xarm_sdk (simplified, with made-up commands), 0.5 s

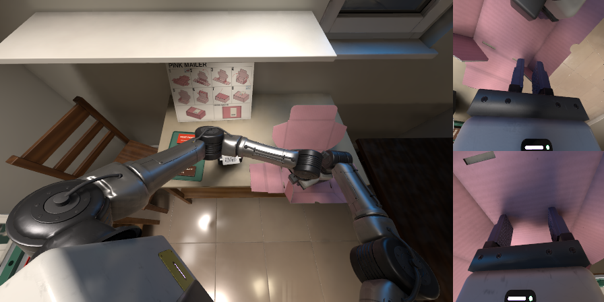R 645 -98 796, -3 3 -100, -73 -69 0, 66. L 536 -55 887, 19 -19 -96, -39 -92 10, 18. Base. Head 43 63. Camera 207 43 1487, 33 31 -89, 68 -73 0
right.set_servo_cartesian([644.6, -98.1, 795.5, -179.9, 2.3, -46.5])
right.set_gripper_position(593)
left.set_servo_cartesian([536.3, -54.8, 887.0, 173.9, -14.2, -21.4])
left.set_gripper_position(162)
base.move(0.0, 0.0, 0.0)
head.move(43.1, 63.3)

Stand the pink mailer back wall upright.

right.set_servo_cartesian([640.5, -99.5, 786.7, -180.0, 2.9, -46.4])
right.set_gripper_position(597)
left.set_servo_cartesian([553.0, -16.5, 900.8, 170.8, 4.8, 12.2])
left.set_gripper_position(427)
